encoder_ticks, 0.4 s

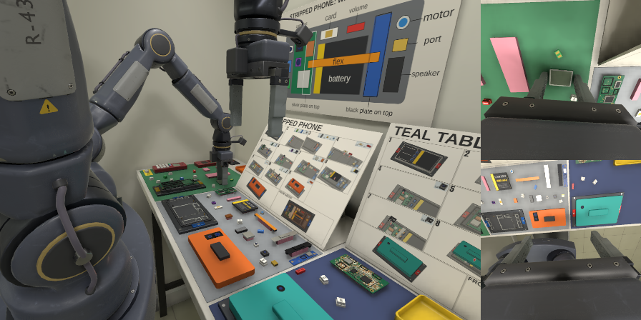R joints -20 1 7 100 -18 89 29, 339 -165 295, 0 0 -100, 0 -100 0, 110. L joints -3 39 -18 93 -12 45 -9, 499 288 15, 1 0 -100, -12 -99 0, 49. Torso joints 459. Base. Camera 114 -512 348, 48 83 -28, 87 -50 3
1818,2056,2125,3186,1845,3058,2376,110,2009,2496,1843,3111,1912,2561,1948,49,459,0,0,2048

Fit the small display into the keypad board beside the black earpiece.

1818,2056,2125,3186,1845,3058,2376,110,2008,2495,1842,3112,1911,2562,1949,37,459,0,0,2048
